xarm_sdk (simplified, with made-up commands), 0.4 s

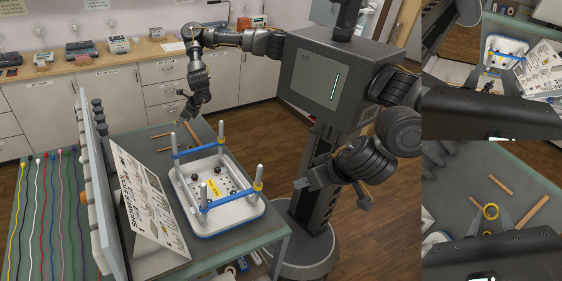R 469 -461 140, 41 -40 -82, -70 -71 0, 32. L 460 271 359, -9 -57 -82, 99 -15 0, 45. Base. Camera 937 552 876, -43 -67 -61, -84 54 -1
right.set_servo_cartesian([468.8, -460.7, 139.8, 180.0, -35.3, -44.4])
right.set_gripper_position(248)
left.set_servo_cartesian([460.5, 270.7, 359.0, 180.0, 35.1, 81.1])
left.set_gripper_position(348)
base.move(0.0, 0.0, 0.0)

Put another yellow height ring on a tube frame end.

right.set_servo_cartesian([509.1, -392.2, 212.8, 180.0, -35.3, -31.9])
right.set_gripper_position(0)
left.set_servo_cartesian([459.6, 270.1, 358.7, 179.9, 35.0, 81.0])
base.move(-0.1, 0.0, 0.0)
